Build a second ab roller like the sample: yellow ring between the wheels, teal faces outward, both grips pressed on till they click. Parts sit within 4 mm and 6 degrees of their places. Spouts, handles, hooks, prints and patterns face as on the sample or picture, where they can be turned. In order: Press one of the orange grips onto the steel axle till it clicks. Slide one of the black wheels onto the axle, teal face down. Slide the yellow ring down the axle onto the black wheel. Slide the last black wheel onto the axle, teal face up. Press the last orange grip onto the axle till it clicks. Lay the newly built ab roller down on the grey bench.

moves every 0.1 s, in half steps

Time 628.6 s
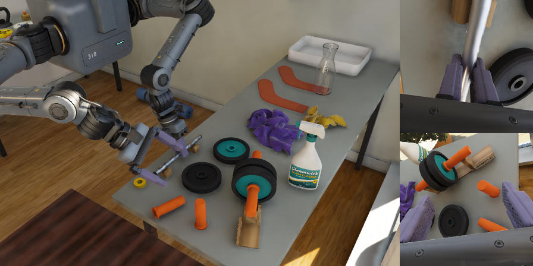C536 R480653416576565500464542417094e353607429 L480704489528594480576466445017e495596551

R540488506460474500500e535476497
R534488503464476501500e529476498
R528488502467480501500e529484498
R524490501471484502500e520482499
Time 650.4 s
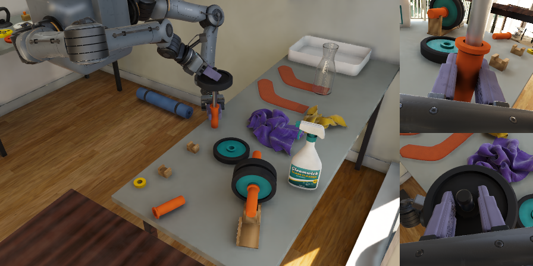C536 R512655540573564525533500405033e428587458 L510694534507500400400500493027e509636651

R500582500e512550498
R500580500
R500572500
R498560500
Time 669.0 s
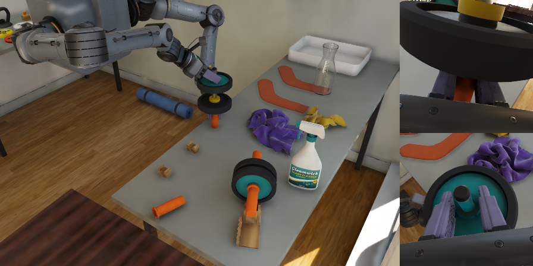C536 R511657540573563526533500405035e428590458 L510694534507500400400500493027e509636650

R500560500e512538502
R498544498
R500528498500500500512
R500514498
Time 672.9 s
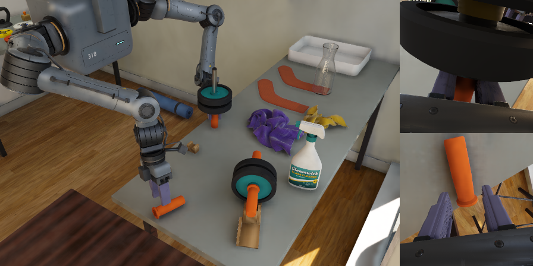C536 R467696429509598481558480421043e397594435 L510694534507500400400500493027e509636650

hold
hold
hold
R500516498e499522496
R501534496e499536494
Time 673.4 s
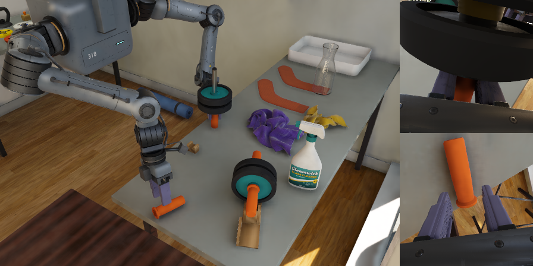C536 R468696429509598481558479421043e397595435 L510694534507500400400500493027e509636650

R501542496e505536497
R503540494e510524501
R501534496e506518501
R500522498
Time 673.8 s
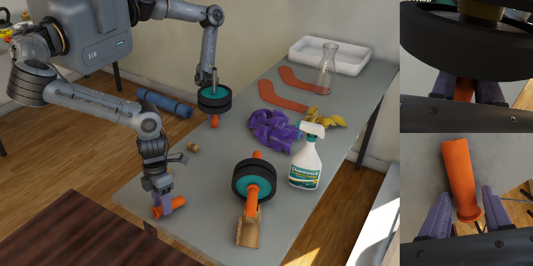C536 R468706428509598481558480421043e398602434 L510694534507500400400500493027e509636650

R500512498
hold
R500500500
R500500500498500500460
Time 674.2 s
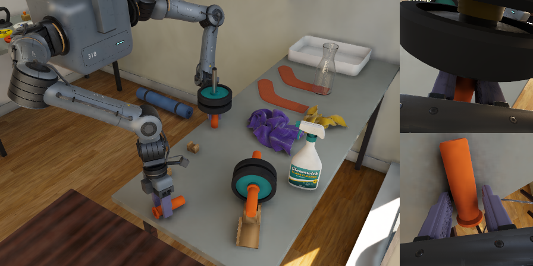C536 R468708428509598481558480421043e398603434 L510694534507500400400500493027e509636650

R500500500500500500460
R500500500500500500460
hold
hold
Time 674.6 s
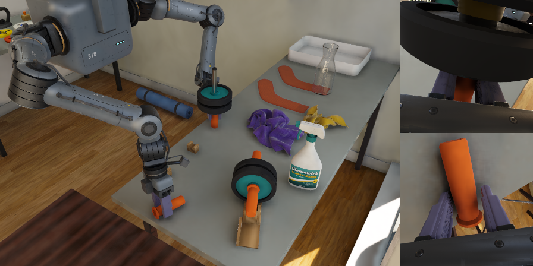C536 R468708428509598480557479421033e398603434 L510694534507500400400500493027e509636650

R500500500500500500467
hold
hold
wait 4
R500482502
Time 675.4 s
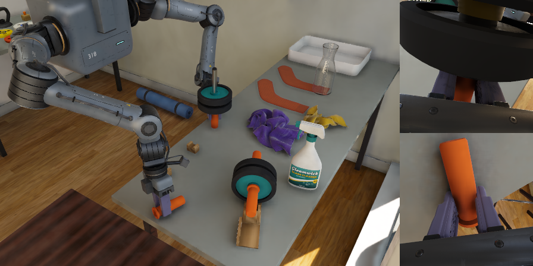C536 R468707428509598480557479421027e398603434 L510694534507500400400500493027e509636650

R503462506503500496500
R513446520506502487500
R521438539509502477500
R534430563513504465500
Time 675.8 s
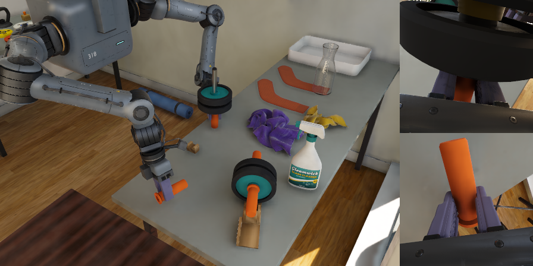C536 R471695434522597485553476419027e392598432 L510694534507500400400500493027e509636650

R543426581518504456500
R550424592523504451500
R551424598525504451500e443508488
R549424600527502451500e455512492
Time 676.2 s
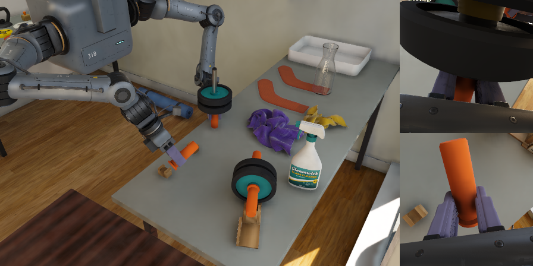C536 R481680452551586497542473414027e379598429 L510694534507500400400500493027e509635650

R549424600527502451500e464514495
R549424600529502452500
R549422600531500454500
R547422597531498454500
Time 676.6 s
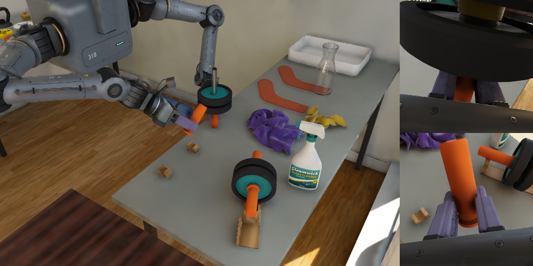C536 R493660477580557515531480407027e374603428 L510694534507500400400500493027e509636651

R547422599531496454500
R545420599531496454500e526542502
R543422597533494454500e540546506
R540426592530494458500
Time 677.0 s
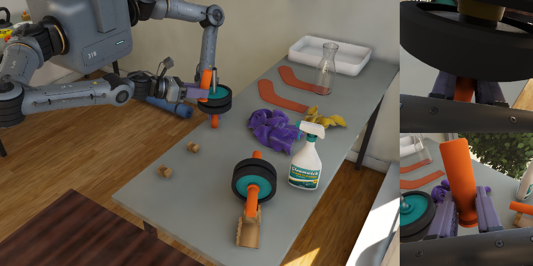C536 R502643499594522528530492405027e379611429 L510694534507500400400500493027e509636650

R535434584528494461500
R528448562520494471500
R518468543513496482500
R509484521507498491500
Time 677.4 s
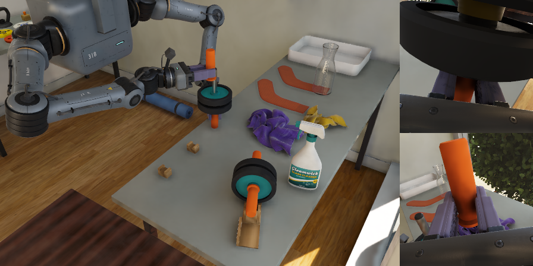C536 R508632512595500532532500405027e390621432 L510694534507499400400500493027e509636650

R503496506
hold
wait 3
R500502500
hold
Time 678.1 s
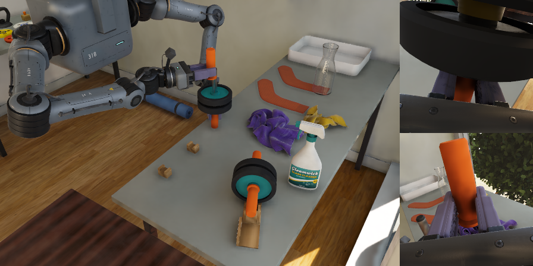C536 R508632512595500532532500405027e391622433 L510694534507499400400500493027e509636650

hold
hold
R503500523
R506500545
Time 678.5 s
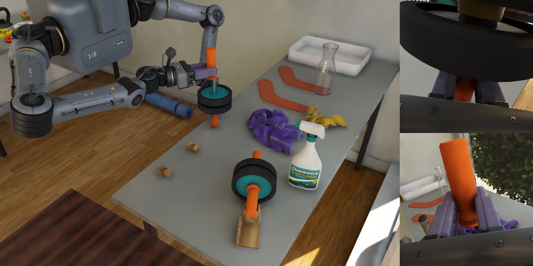C536 R508633515595500533533500405027e392623433 L510694534507500400400500493027e509636650

R509500568e554508522
R511502580
R513504583
R509506578
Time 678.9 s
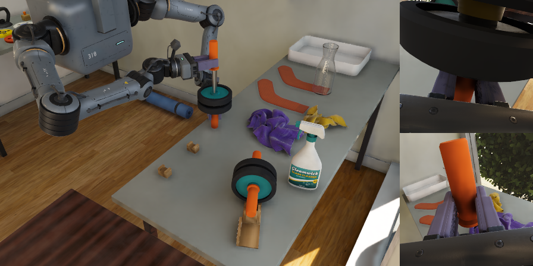C536 R511633533595500532532500405027e406627440 L510694534507500400400500493027e509636650

R508510560
R505514539
R501520520
R501524506
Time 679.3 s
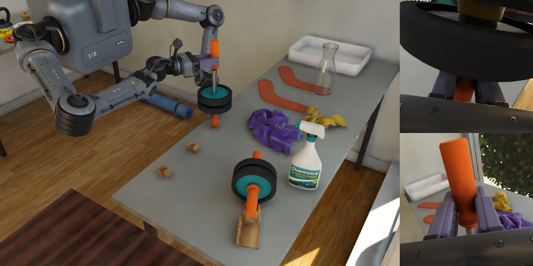C536 R512637540595500532532500405027e413632446 L510694534507500400400500493027e509636650

R500528500
R500534500e499512504
R500550500
R500566498
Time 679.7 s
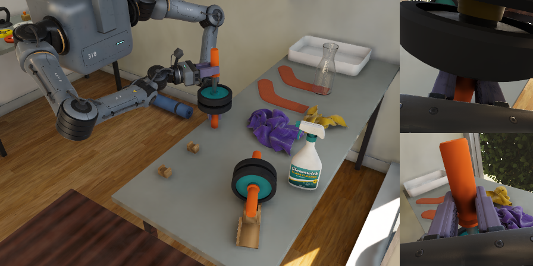C536 R512647540595500533533500405027e413636448 L510694534507499400400500493027e509636650

R500574498
R500572498
R498558500
R498540500
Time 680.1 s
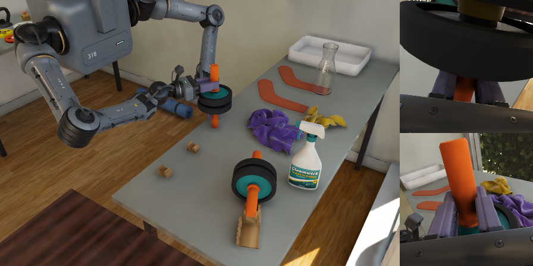C536 R511661540595499532532500405027e411645451 L510694534507500400400500493027e509635650

R498532500
R498532498498500502500
R496542497e499506504
R494550497
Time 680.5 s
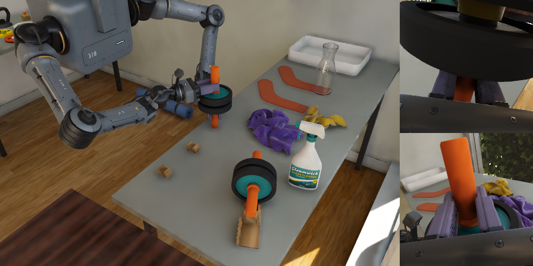C536 R512662540594495533533500405028e411647452 L510694534507500400400500493027e509636650

R494552497
hold
hold
hold
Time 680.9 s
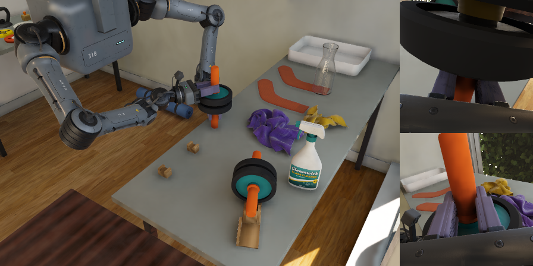C536 R512663540594495532532500405027e411648453 L510694534507500400400500493027e509636650

R496524497
R498512498
R498504498
R498498500
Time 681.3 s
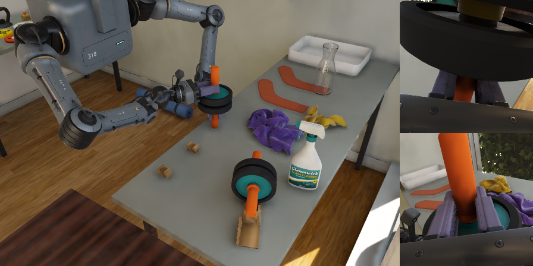C536 R512663540595498532532500405027e411647452 L510694534507500400400500493027e509636650

R498496500
hold
hold
R493496481508500497500 L499496494511504495500e501484510
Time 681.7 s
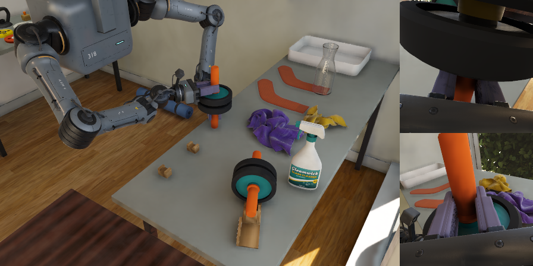C536 R512663540595498532532501405027e412647452 L510694534507501400400500493027e509636650

R487492462519504493500 L498492484522508489500e499470522
R486482441528510490500 L498480469528514488500
R486474425532518490500 L500468460532522488500
R489472418534524491500 L503464452534528489500
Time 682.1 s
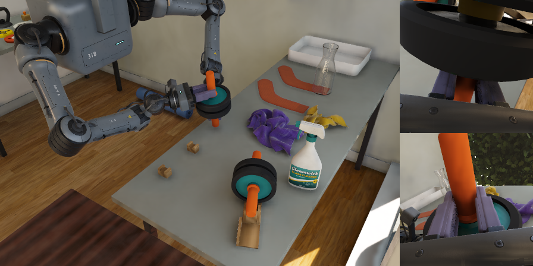C536 R509660527597486521523518404027e403653451 L509691528499520402400508503027e511627653

R493480418533528495500e475524503 L503466452533532493500
R495490419533528499500 L503474450533534497500
R497500419532528500500 L505484448533534499500
R499516421532528502500 L507498450532532500500
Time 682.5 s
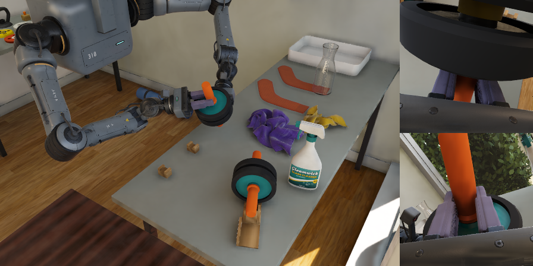C536 R507657507597480490500545411027e398659453 L510687516475548416405507532027e517616643

R501530423534528505500 L507508452534530503500
R501544423536526505500 L507520452536528505500
R498556425536524505500e470536524 L507530452536526505500
R496568427538520505500e467534522 L506540456538524503500
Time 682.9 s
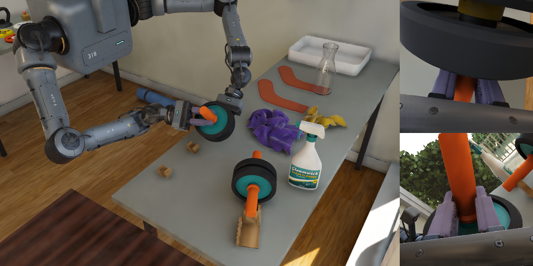C536 R507668489593489466482568429027e394667458 L512694506458568440414492551027e523610618

R495578433540518504500e472524512 L506546460540520504500
R494578439540512500500 L503544466540514500500
R491572448539506495500 L502534472539510493500
R489554462533502493500 L499516482534504491500
